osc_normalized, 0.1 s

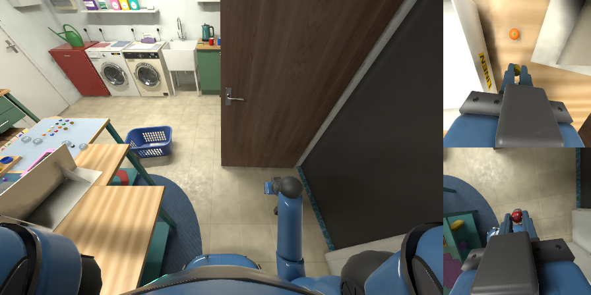R 427 -230 965, 41 0 -91, 0 -100 0, 24. L 156 832 914, 3 20 -98, 99 -14 0, 15. Base. Head 0 49. Camera 108 0 1630, 66 0 -75, 0 -100 0

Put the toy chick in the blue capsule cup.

[0.000, 0.000, 0.000, 0.000, 0.000, 0.000, 0.52, 0.000, 0.005, 0.010, 0.000, 0.000, 0.000, 0.72, 0.000, 0.000, 0.000, 0.000, 0.000]
